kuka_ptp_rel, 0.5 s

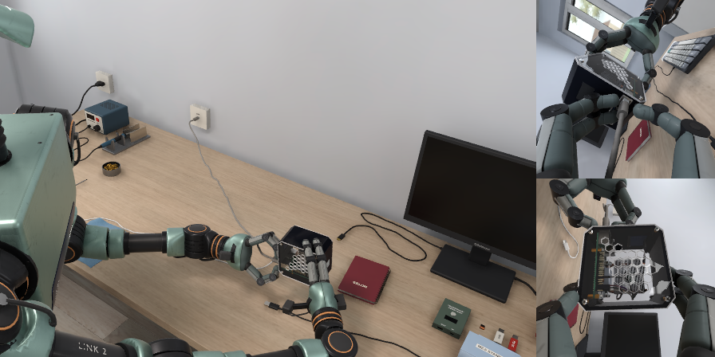R joints 36 -13 46 84 -77 -104, 604 118 175, 8 100 4, -12 -3 99, 98, tips 0 -58 146, 12 57 147, -12 57 147. L joints -10 12 98 117 -35 -78, 549 169 140, 81 -58 11, -17 -41 -89, 16, tips 0 18 128, 12 -16 131, -12 -16 131. Torso joints 662. Camera 318 -655 915, 19 82 -54, 98 -19 5

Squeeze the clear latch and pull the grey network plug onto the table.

R: PTP_REL {A1 0.02, A2 0.01, A3 -0.05, A4 0.03, A5 0.00, A6 -0.02}
R: GRIP(83.5)
L: PTP_REL {A1 0.01, A2 -0.02, A3 -0.01, A4 -0.05, A5 0.00, A6 0.03}
L: GRIP(0.0)
L: SET_thumb({thumb_x 0.0, thumb_y -16.7, thumb_z -11.7})
L: SET_index({index_x 0.0, index_y 15.9, index_z -9.5})
L: SET_middle({middle_x 0.0, middle_y 16.6, middle_z -9.5})
